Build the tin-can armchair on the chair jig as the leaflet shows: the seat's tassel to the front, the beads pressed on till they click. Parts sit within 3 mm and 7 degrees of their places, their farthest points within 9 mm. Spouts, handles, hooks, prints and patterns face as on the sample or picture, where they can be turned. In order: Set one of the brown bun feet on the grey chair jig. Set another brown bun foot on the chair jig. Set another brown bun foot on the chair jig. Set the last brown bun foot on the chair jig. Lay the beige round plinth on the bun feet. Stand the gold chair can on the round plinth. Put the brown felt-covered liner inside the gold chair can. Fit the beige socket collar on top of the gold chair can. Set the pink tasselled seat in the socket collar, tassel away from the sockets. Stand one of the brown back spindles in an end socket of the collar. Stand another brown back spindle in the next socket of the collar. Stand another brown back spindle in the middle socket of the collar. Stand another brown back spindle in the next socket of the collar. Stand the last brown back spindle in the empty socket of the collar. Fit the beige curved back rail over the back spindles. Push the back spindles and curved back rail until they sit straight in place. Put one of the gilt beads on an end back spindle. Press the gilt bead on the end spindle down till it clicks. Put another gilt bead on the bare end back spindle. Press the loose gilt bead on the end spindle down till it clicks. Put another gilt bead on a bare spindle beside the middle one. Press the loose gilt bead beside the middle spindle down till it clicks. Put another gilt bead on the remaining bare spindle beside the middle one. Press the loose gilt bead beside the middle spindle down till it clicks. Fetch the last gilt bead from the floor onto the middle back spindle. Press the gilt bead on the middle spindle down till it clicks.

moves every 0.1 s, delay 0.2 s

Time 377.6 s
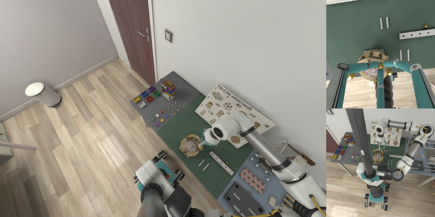C564 R561692283499600498507499400010t500489698i510506699m491505699e613615212

R498502500
R498502500
R498503500
hold
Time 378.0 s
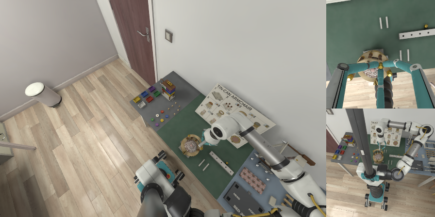C564 R561693283499600498507498400010t500489698i510506699m491505699e613616213

R499502500
R499502500
R499502500
hold
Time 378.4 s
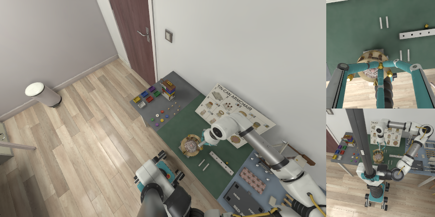C564 R561694283499600498507498400009t500489698i510506699m491505699e613616213

hold
R499499500
R499496500
R499494500
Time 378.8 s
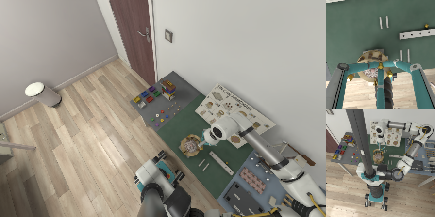C564 R561694283499600498507498400009t500489698i510506699m491505699e613616213

R498492500
hold
R498496500
hold
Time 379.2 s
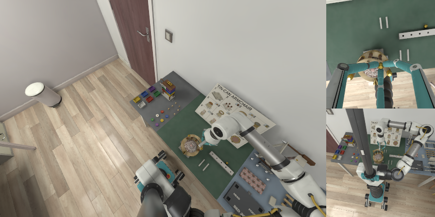C564 R561692283499600498507498400009t500489698i510506699m491505699e613616212

hold
R498500499501500501500
R497501498501500502500
R497502498
R497502499
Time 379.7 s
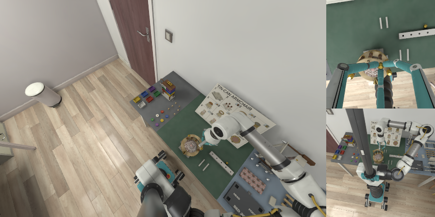C564 R561692283499600498507498400009t500489698i510506699m491505699e613615212

R498503500
R498503500
Rt500512496m517489492
R498502500
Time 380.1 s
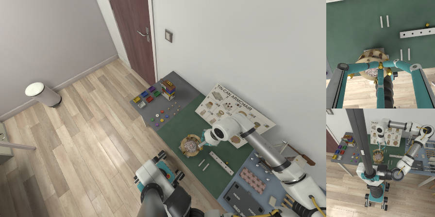C564 R560693282497600499507499400009t500489698i510506699m491505699e614617211

R498502500
R498503500
hold
hold
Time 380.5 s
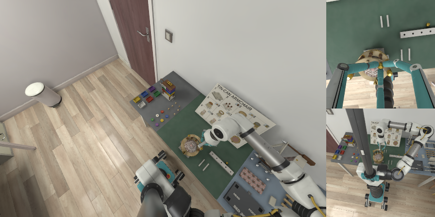C564 R560694282497600499507499400010t500489698i510506699m491505699e614617212

hold
R499500501
R499500502
R499501502
R499501502499500501500
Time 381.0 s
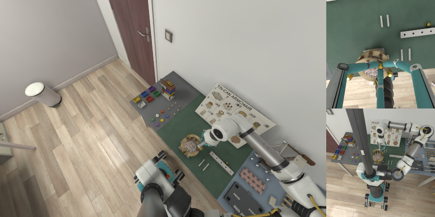C564 R560695282497600499507499400010t500489698i510506699m491505699e614617212

hold
hold
hold
hold
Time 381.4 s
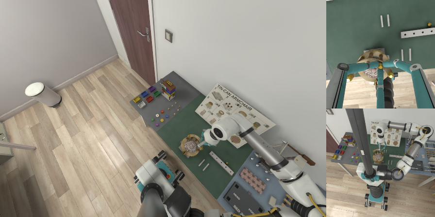C564 R560695283496600498507498400009t500489698i510506699m491505699e614618212

hold
R499499500t500510497i486492495m513492495
Rt500503499i495497498m504497498
Rt500499500i501500500m499500500
R498499500t500499500i501501500m499501500
Rt500498500i502501500m499501500
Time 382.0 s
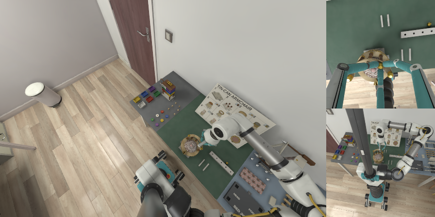C564 R561695283496600498508498400011t500488699i510506699m490505699e614618212

Rt500498500i502501500m498501500
Rt500496500i503502500m497502500
Ri503502500m496502500
Rt500497500i503501500m496502500
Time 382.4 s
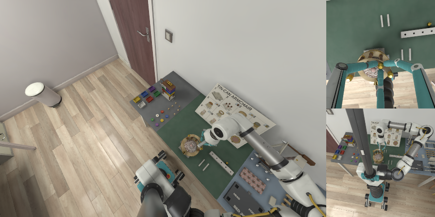C564 R560695283496600498507498400016t500485699i513508699m488507699e614618212

Ri502501500
Rm499501500
Rt500499500
hold
hold
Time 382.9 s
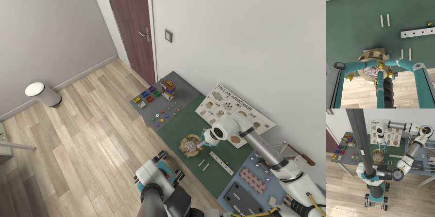C564 R560695283496600498507498400025t500481699i516510699m484509699e614618212

R499494500501500499500
R499490500501500498500
R499487500502500497500
R498488500502500497500
R498492500
hold
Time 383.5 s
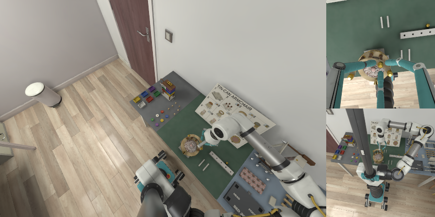C564 R561693283498600499507499400025t500481699i516510699m484509699e614616212

R499498500
Rt500501500i498499500m502499500
Rt500503500i496498500m504498500
hold
Rt500503500i497498500m504498500
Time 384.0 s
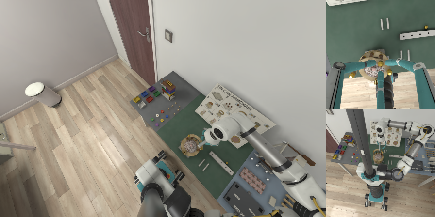C564 R561691283500600500507501400025t500481699i516509699m484509699e613615211

Rt500503500i497498500m504498500
Ri497498500m504498500
Rt500503500i497498500m504498500
Rt500503500i497498500m504498500
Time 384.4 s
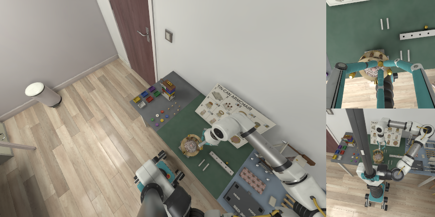C564 R561691283500600500507501400015t500485699i512507699m489507699e613615211

Ri497498500m504498500
Rt500503500i496498500m504498500
Rt500503500m504497500
Rt500503501i496498500
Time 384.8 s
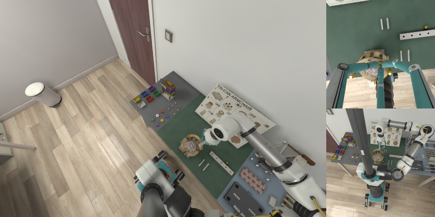C564 R561691283500600500507500400006t500489699i508505699m494504699e613615211

Rt500503501i496498500
Rt500504501i496498500
Rt500506500
Rt500505498i494497497m507497497
Rt500506498i492495497m508495497
Ri492495497m508495497
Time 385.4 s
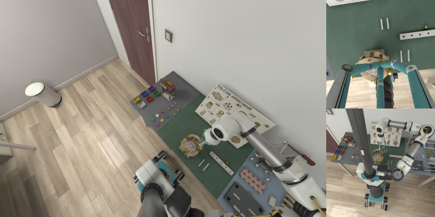C564 R561691283500600500507500400000t500494701i506503701m495503700e613615211

Rt500505498
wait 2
R498501500
R498503500
R497505500e500501500
R497505500e500500499
R497505500i492496497m509495497
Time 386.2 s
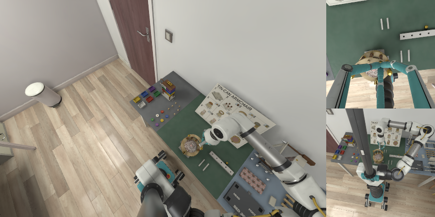C564 R561691283500600500507500400000t500494700i505503700m496502700e613615211

R498506500
R498507500i493496497m508496497
R498507500t500509497i488494496m512494496
R498507499
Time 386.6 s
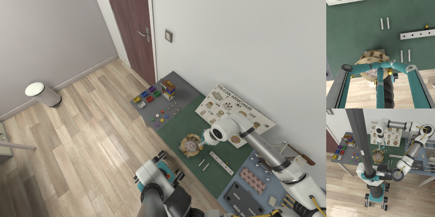C564 R561692283500600501507501400000t500493700i505502700m496502700e613615212

Ri488495496m512494496
hold
R499507500
hold
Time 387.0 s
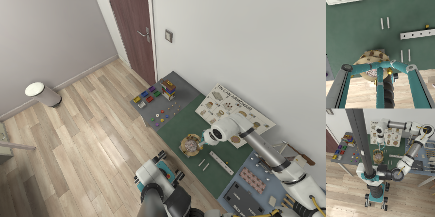C564 R561692283500600501507501400000t500493700i505501699m496501700e613615212

hold
R499508500
R499510499
hold
R498510499499500500500
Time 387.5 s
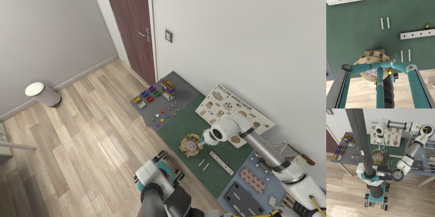C564 R561692284500600501507501400000t500493700i506501699m496501700e613615212

R499509500
hold
R499509500
hold
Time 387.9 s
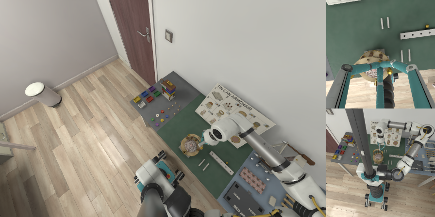C564 R561693284500600501507501400000t500493700i506501699m496501699e614615212

hold
R499507500
R499504500
R500500501
R500496501
R499492501t500503498i494498497m506498497
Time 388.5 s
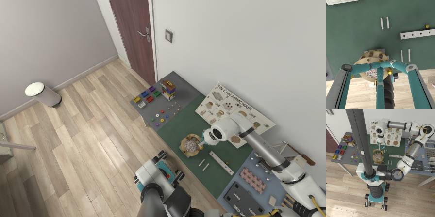C564 R561692283500600501507501400000t500493700i506501699m496501699e613615212

R498488501t500494499i504503499m495503499
R498487500t500488500i511507500m488507499
R498490500t500488500i511507500m488507500
R499494500
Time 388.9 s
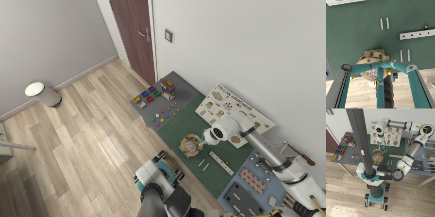C564 R561690283500600500507500400000t500492699i506502699m495502699e613614212

Ri503502500
Rm499501500
hold
hold
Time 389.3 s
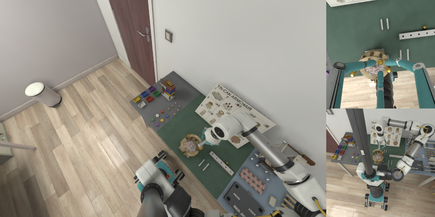C564 R561688283500600500507500400025t500481699i516509699m484509699e612613211

R502493499500503500500
R507489496500506500500
R521495489500511500500
R535508481500515499500
R544523476500518500500e513519457
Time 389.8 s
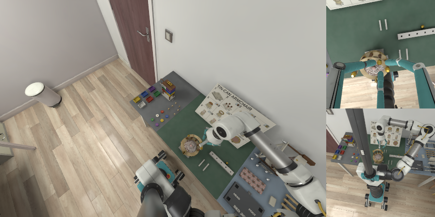C564 R563686282500600500503500400026t500481699i517509699m483510699e612613210

R546532476500520500500e513522455
R545537476500520500500
R544539477500520499500
R544540477499520499500
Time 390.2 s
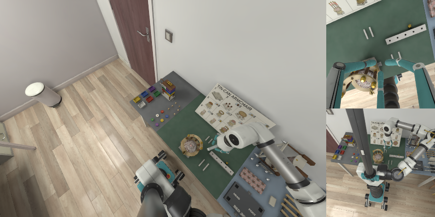C564 R578694275499600500481500402026t500481699i517509699m483510699e616618197

R543540478499520499500
R543540478500520499500
R543540478500520499500e502524465
R542540478500520500500e500522469
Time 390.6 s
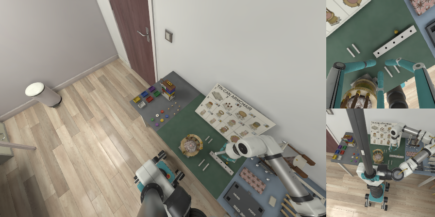C564 R593708267500600500458500409026t500481699i517509699m483510699e619628184

R540539479500520500500
R536538481500518499500
R531535483500516499500
R521528488500512499500
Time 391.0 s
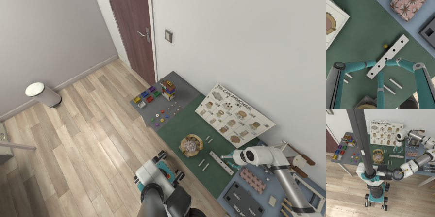C564 R610724259499600500435500424026t500481699i517509699m483510699e619638171

R513520493500509499500
R505510497
hold
R499500500
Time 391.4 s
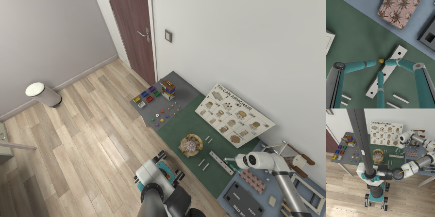C564 R616733255500600500426500432026t500481699i517509699m483510699e619641169

hold
hold
R498504500
R498509500
R498515500
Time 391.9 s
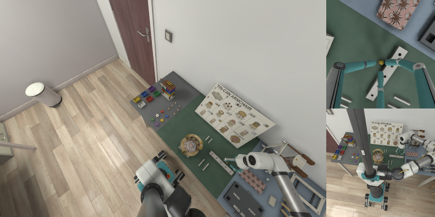C564 R616733255500600500426500433026t500481699i517509699m483510699e619642168

R499517500
R499516501
R499512501
R498507500
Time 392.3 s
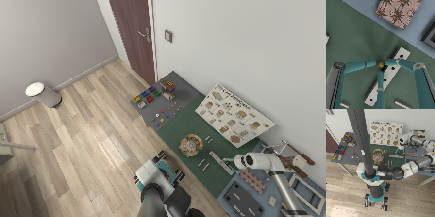C564 R616739255500600500426500433026t500481699i517509699m483510699e620643169

hold
hold
Rt500502500i498499500m502499500
Rt500507500i496498500m504498500
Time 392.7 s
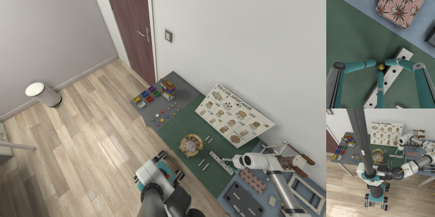C564 R616742255500600500426500433026t500481699i517509699m483510699e620645170

Rt500505500
Rt500504500i496498500m504498500
Rt500504500i496498500m504497500
Rt500499500i499500500m501499500
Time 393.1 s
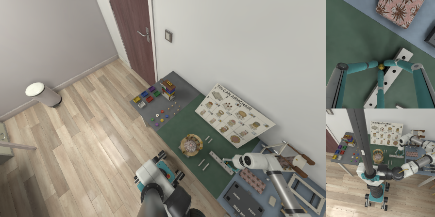C564 R616742255500600500426500433017t500486699i513508699m487508699e620645170

Rt500504499i494496498m506496498
Rt500510496i487492494m513492494
Rt500515495i482489492m519490492
Ri483490492
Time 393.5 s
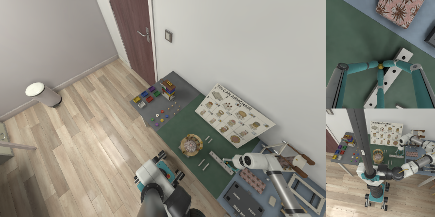C564 R616742255500600500426500433012t500487699i511506699m489506699e620645170

hold
hold
R499490500i483491493e499496499
R498481503500499500500m517490493e499493500
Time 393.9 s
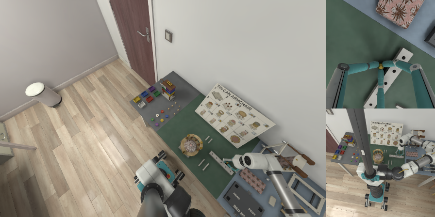C564 R616742255500600500426500433010t500489698i510506698m490506699e620645170

R493470515500493500500e500487510
R487465528500487500500e503485525
R481463542500482500500e504481538
R476467549499480500500
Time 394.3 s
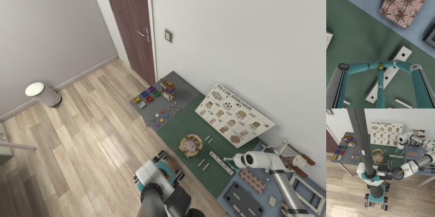C564 R615735258500600500429500430010t500489698i510506699m490506699e620643171

R473466552500479500500
R467466550500479500500
R463465546501480500500
R460465543501480500500e493481545
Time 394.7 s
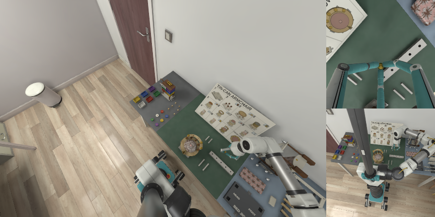C564 R607723275500600500448500415010t500489698i510506699m490506699e621635186

R456464537500480500500
R452464533500479500500
R449464527500479500500
R446465521500479500500
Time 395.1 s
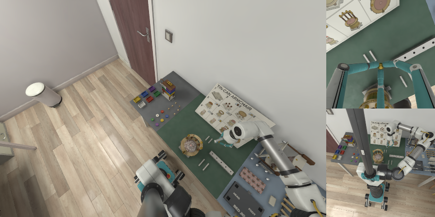C564 R594711290500600500471500404010t500489698i510506699m490506699e620629203

R444465514501479500500
R441466508501479500500
R440467503500480500500e485480522
R440469500500480500500e484480521
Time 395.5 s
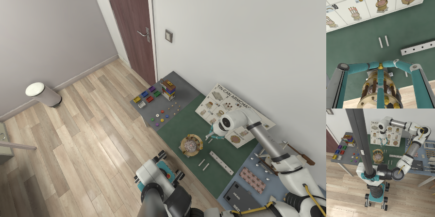C564 R576699297501600500496500400010t500489698i510506699m490506699e615622216

R443477497500481500500e484484521
R450486496500483501500e487490519
R466499496499489501500
R483507498500494501500
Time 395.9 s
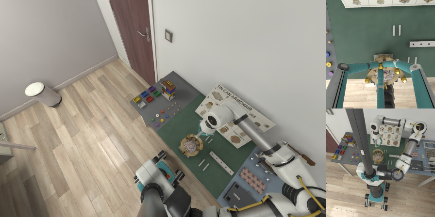C564 R556689296501600501520501402010t500489698i510506699m490506699e609614224

R494509499
hold
hold
hold
